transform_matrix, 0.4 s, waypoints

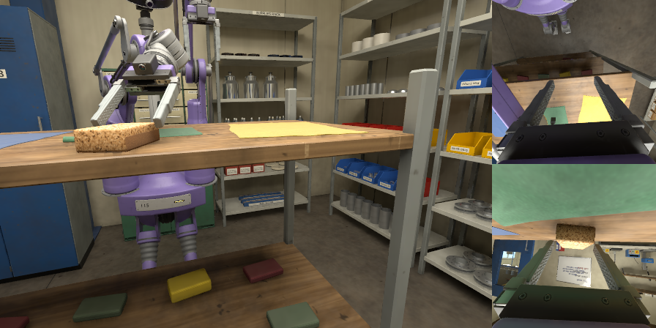R 740 -13 1186, 79 -29 -54, 34 94 0, 80. L 306 169 1351, 0 0 -100, 0 100 0, 80. Camera 1154 38 1203, -93 29 -23, 30 95 -2
right matrix: -0.510 0.340 0.790 0.740 0.184 0.940 -0.286 -0.013 -0.840 -0.001 -0.542 1.186; gripper: 0.080
left matrix: -1.000 0.000 0.001 0.306 0.000 1.000 0.000 0.169 -0.001 0.000 -1.000 1.351; gripper: 0.080

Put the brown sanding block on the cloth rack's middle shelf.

right matrix: -0.511 0.339 0.790 0.760 0.184 0.941 -0.285 -0.019 -0.840 0.000 -0.543 1.171; gripper: 0.074
left matrix: -1.000 0.000 0.000 0.306 0.000 1.000 0.000 0.170 0.000 0.000 -1.000 1.351
